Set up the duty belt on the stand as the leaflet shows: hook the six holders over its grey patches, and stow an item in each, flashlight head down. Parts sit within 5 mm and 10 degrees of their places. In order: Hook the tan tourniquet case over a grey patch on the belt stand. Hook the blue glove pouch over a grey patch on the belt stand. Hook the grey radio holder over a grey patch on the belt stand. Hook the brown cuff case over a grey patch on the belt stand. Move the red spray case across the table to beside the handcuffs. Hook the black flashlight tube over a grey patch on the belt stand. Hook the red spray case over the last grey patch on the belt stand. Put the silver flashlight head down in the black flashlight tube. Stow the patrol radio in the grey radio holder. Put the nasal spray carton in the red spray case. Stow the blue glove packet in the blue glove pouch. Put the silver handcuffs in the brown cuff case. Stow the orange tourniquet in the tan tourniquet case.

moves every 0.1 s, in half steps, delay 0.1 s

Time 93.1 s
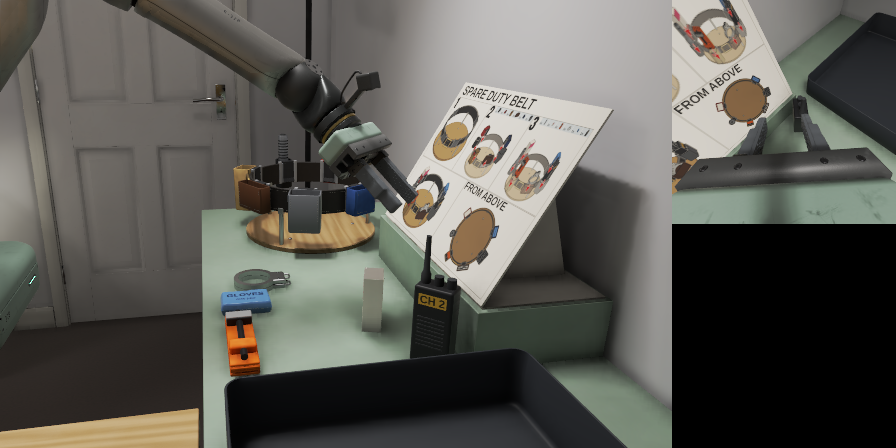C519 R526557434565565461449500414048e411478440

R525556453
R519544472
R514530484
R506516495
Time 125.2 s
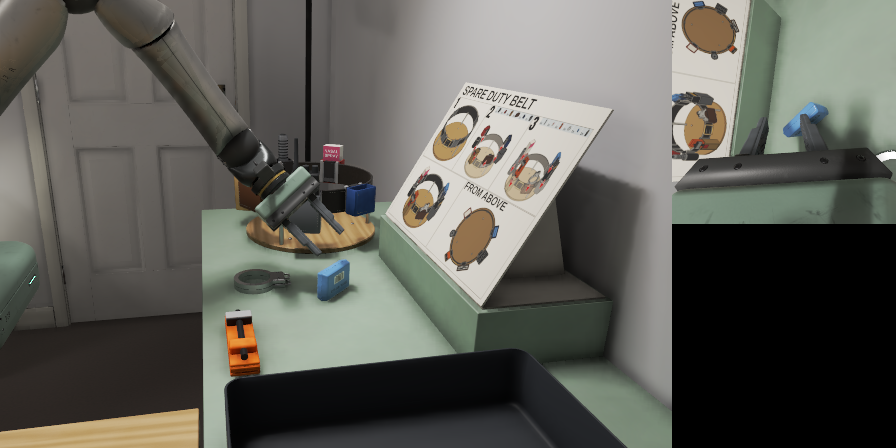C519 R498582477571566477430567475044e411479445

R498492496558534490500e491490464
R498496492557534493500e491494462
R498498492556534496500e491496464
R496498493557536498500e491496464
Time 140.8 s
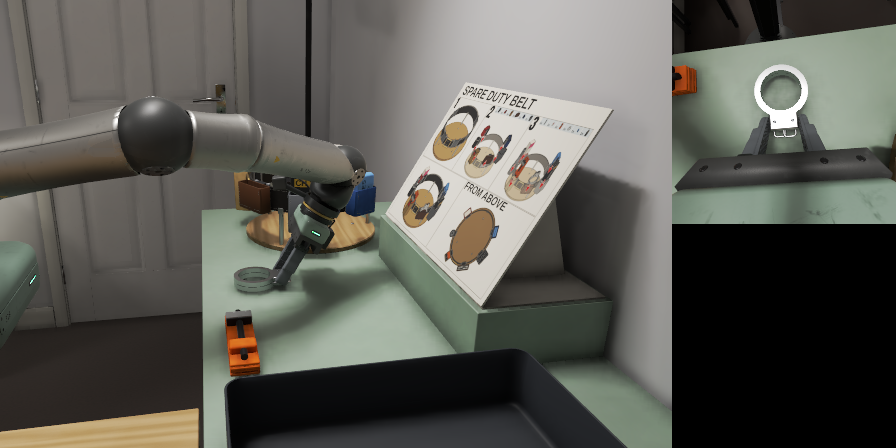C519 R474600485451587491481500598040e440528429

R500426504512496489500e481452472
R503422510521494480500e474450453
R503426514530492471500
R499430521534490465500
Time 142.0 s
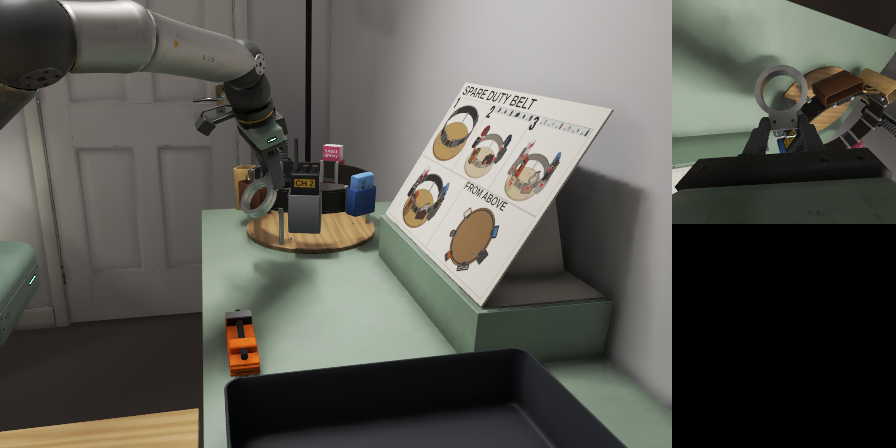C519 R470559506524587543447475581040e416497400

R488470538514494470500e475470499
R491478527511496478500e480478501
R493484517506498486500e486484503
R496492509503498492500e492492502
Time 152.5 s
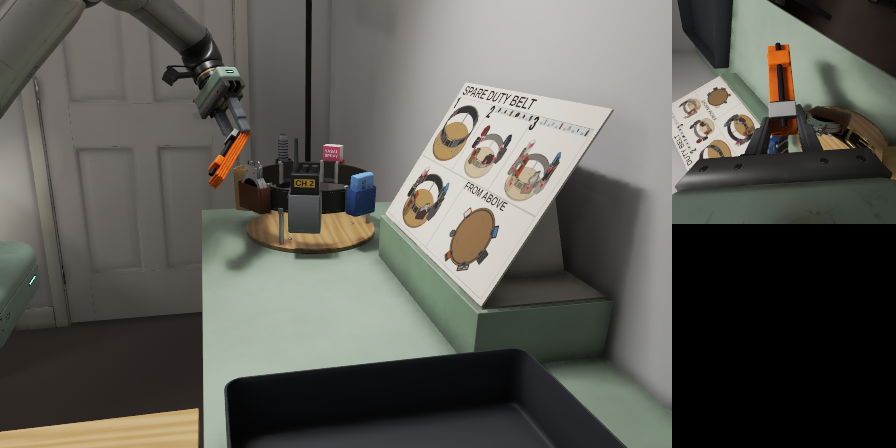C519 R453544528548575454451566557036e403477470

R494466557532528466500
R495468556533526467500
R496474549528520472500
R496478540523516479500
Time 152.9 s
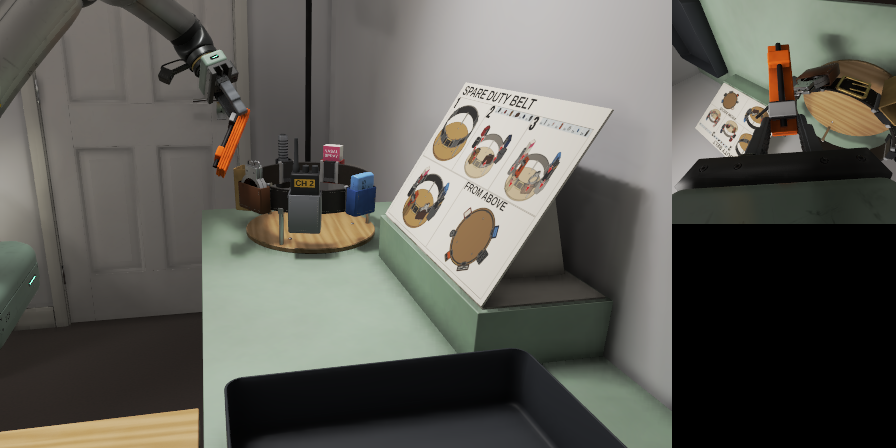C519 R452537540558571461482558579036e398477477

R498484530518512486500e498506514
R498490519511508490500e502506508
R500494509506504495500
hold
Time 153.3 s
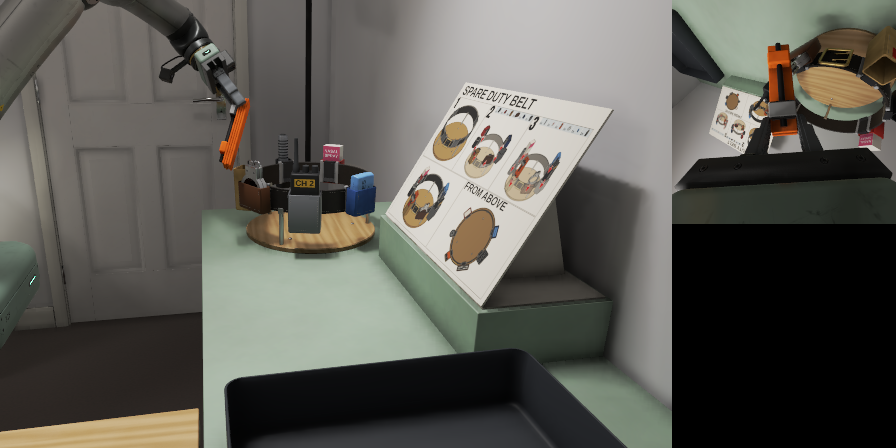C519 R451534546562570465494549587036e398478479

R500500500500500500500
hold
hold
R500496509506504495500
R499490521512510489500
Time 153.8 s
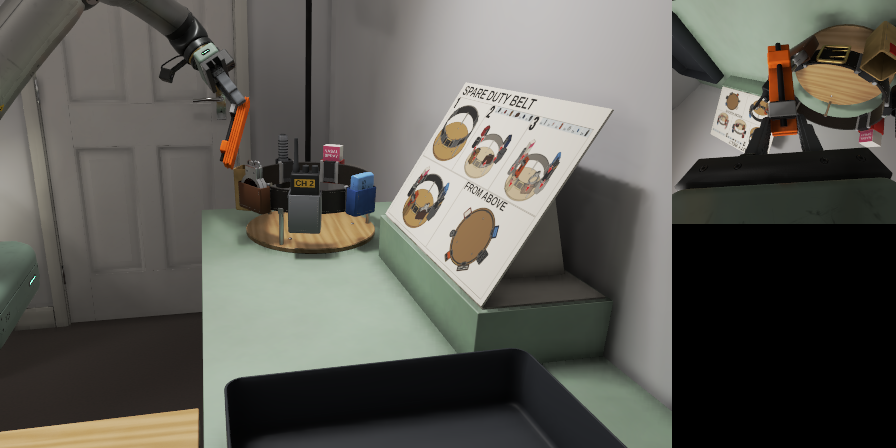C519 R451534547563570465495548587036e398478480

R497484533520514485500
R497480542526516480500
R493478553533518476500
R491478561537520476500
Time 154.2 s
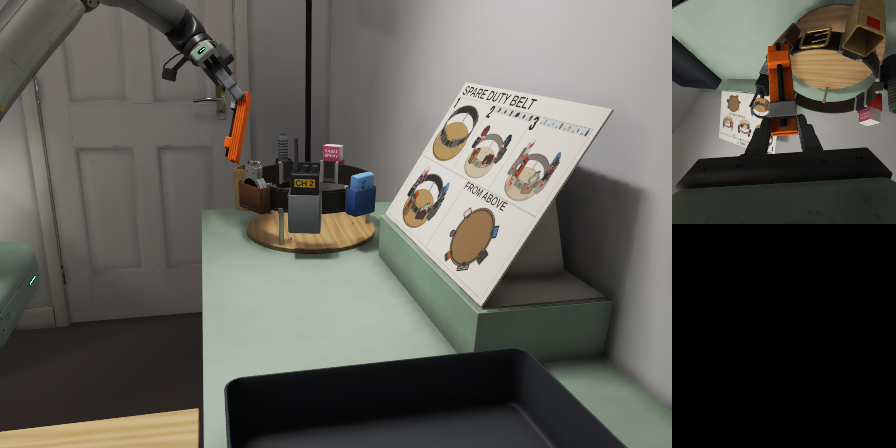C519 R450530555568567469511532594036e395480485

R493486564534518478500
R493498564528516481500
R494518550520510487500
R497534533514506493500e507522523
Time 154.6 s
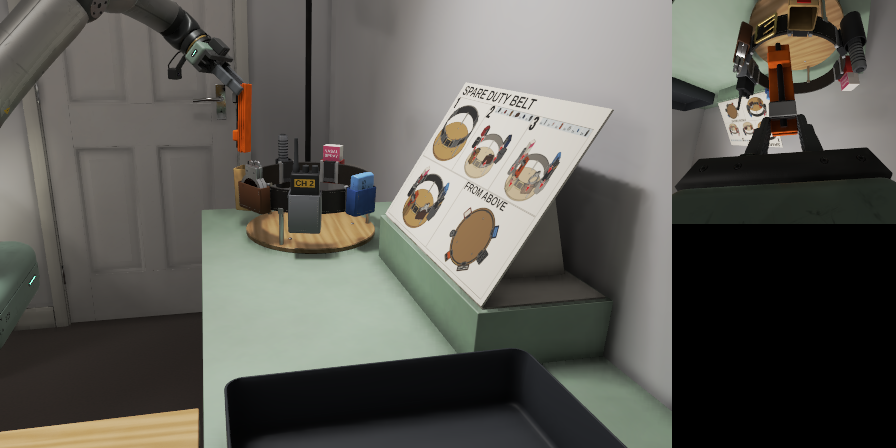C519 R449528569574563475527505596036e393485494

R499538516e514518513
R499540507504502498500
R498532501
R500528500
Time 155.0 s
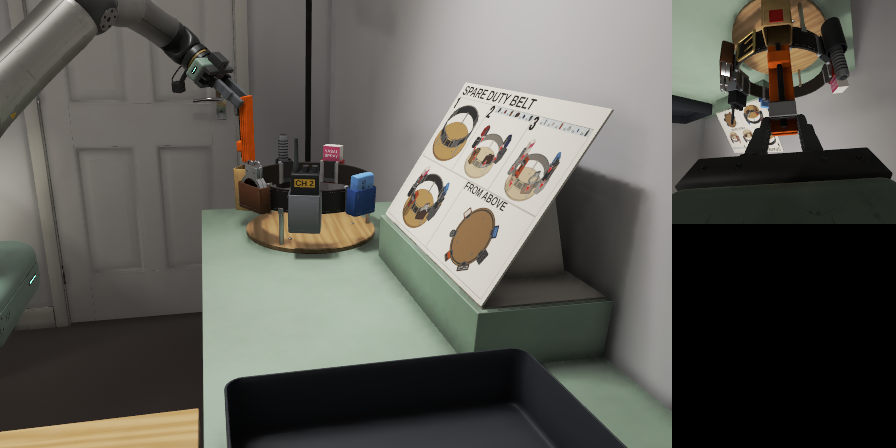C519 R448537572575562477530499595036e395488497

R502528499
R502530499
R500538500
R500548500
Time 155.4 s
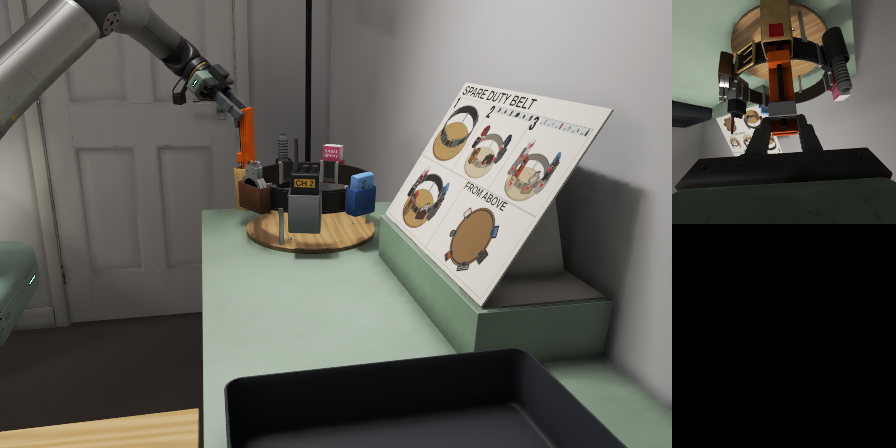C519 R448544572575562477530499596036e396489498

R500552500
R500550500
R498548501e513520507
R497548499
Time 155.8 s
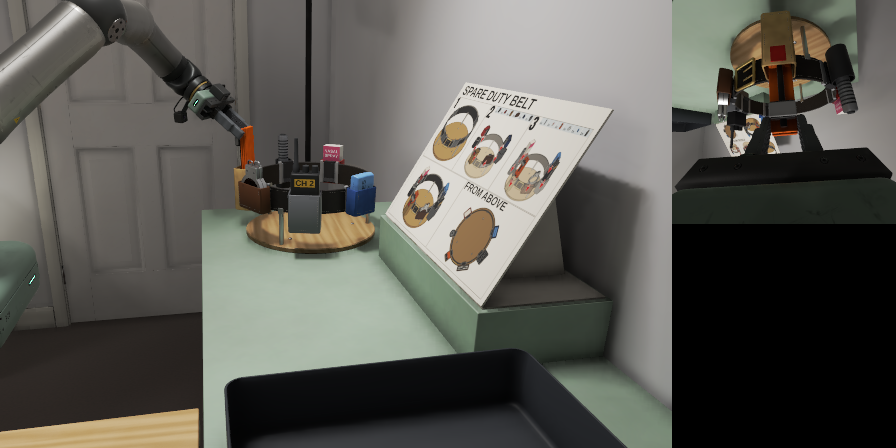C519 R448555572575562477530499595036e399493500

R500538500
R498526501
R500514500
R500504500
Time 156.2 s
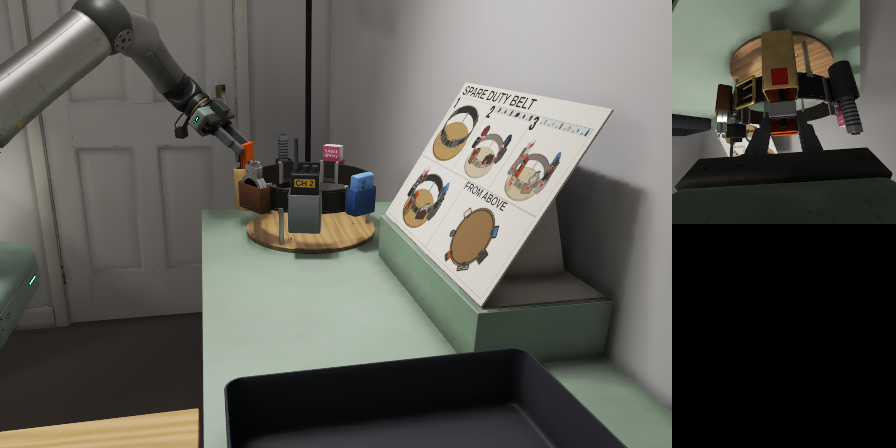C519 R448562572575562477530499596036e400495501

hold
hold
R500502500500500500518
hold
hold
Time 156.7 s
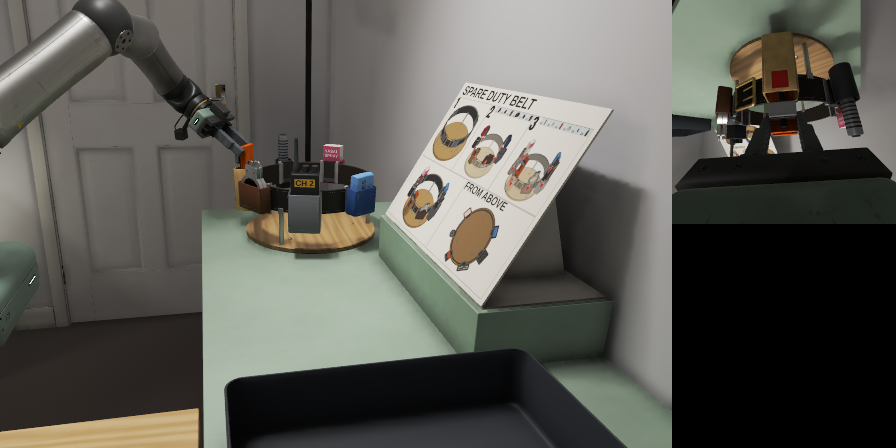C519 R448563572575562477530499596052e400496501

hold
R500488500
R500470500
R499446498
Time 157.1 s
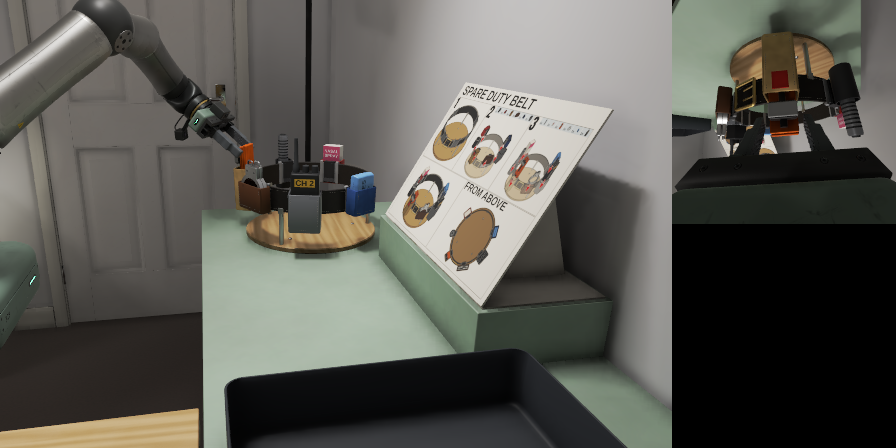C519 R448561572575562477530499596054e399494500

R498424496
R488414481500500500540e486460469
R469420457500500500540e483446450
R460432444500500500540
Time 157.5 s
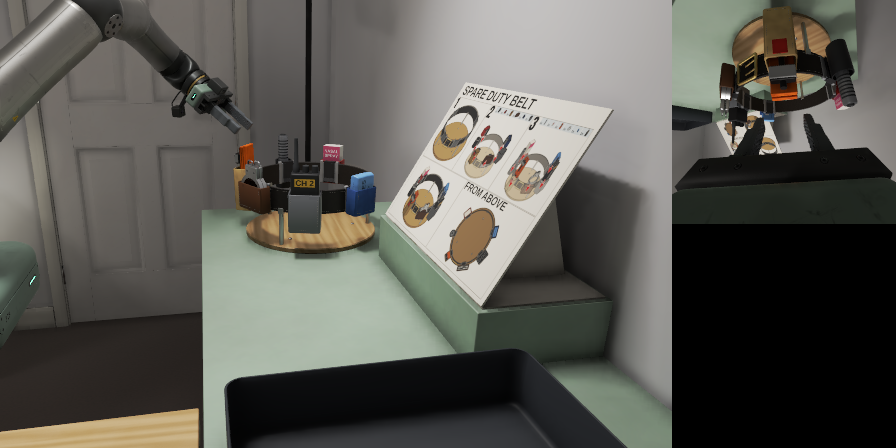C519 R446544569575562477529499596073e395485493

R459448442500500500521
R466464452
R475476465
R485488480
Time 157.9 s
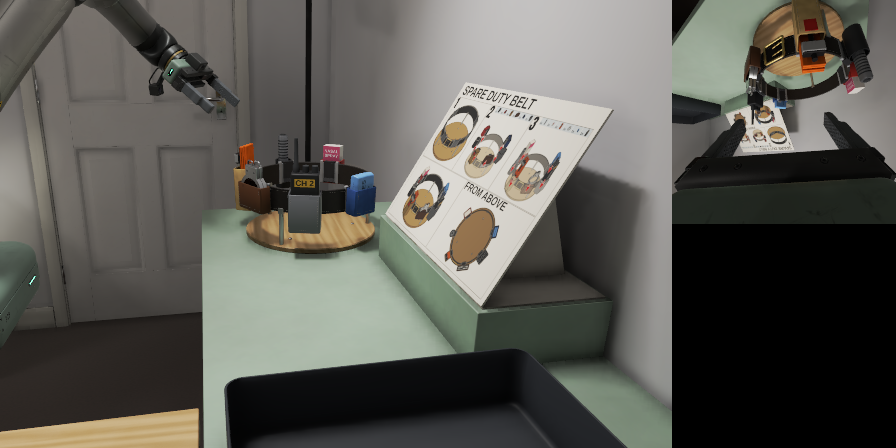C519 R438534558576562478529499596110e389475482

hold
hold
R500500500
hold
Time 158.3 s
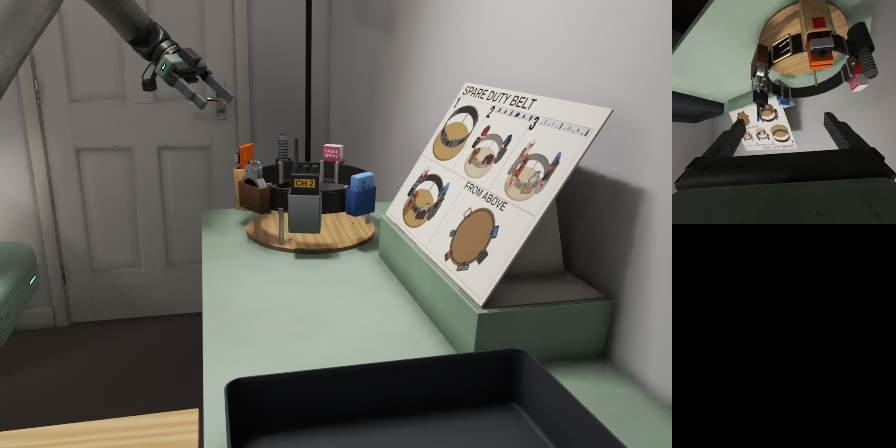C519 R437533556575562477529499596110e389474482

hold
hold
hold
hold
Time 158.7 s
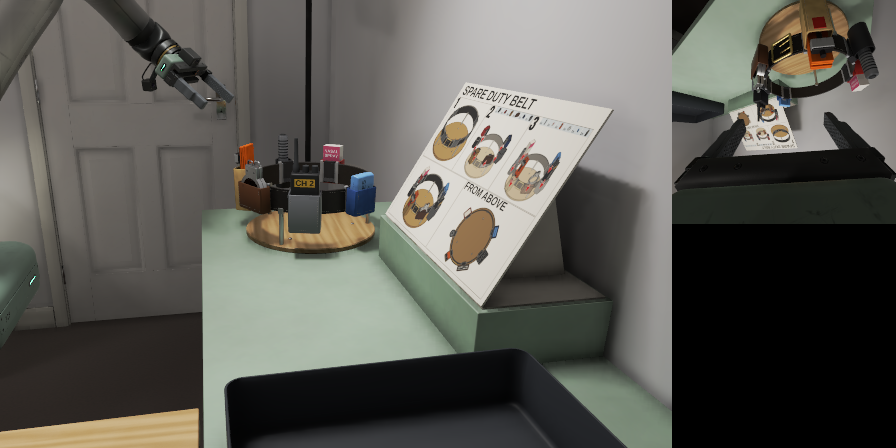C519 R436533556575562477529499596110e389474482

hold
hold
hold
hold
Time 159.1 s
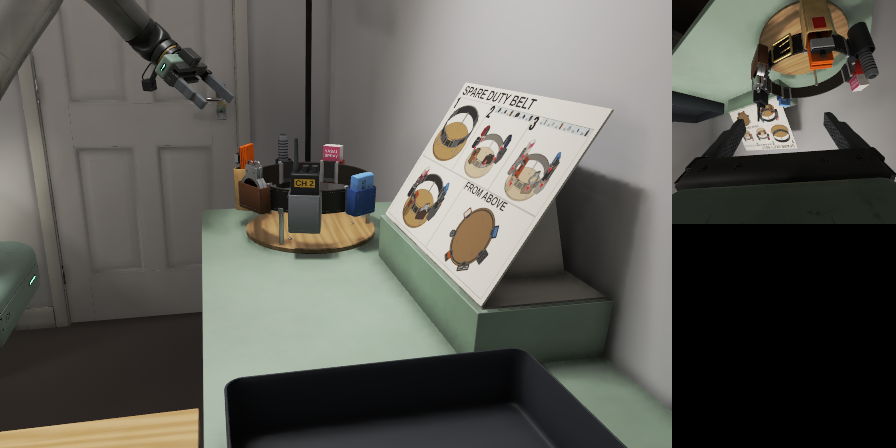C519 R436533556575562477529499596110e389474482

done
